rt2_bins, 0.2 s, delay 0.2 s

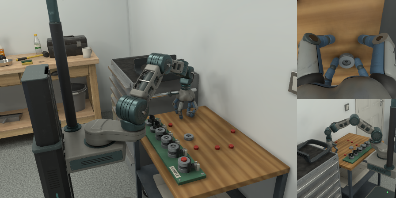R 598 196 19, 0 0 -100, 79 62 0, 78, tips 0 -52 158, 52 0 157, 0 45 158, -43 0 158. Base. Camera -38 -1086 714, 28 88 -39, 95 -31 -3

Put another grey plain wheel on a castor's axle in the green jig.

0 128 128 132 128 128 128 156 128 128 128 128 128 128 128 128 128 128 128 128 128 128 128
